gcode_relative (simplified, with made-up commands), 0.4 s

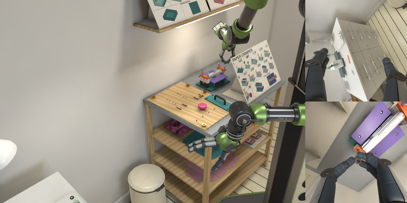R 9 -767 153, 4 -1 -100, 98 -17 4, 6, tips 0 -11 145, 12 12 146, -12 13 146. L 416 191 198, 76 -7 -65, -64 6 -76, 126, tips 0 75 145, 12 -74 147, -12 -74 147. Base. Camera 657 1027 996, -6 -85 -52, -99 10 -6

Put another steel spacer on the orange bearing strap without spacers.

T1 G91 G1 X4.9 Y6.2 Z-3.1 A-0.1 B0.3 C-1.9 S0.0
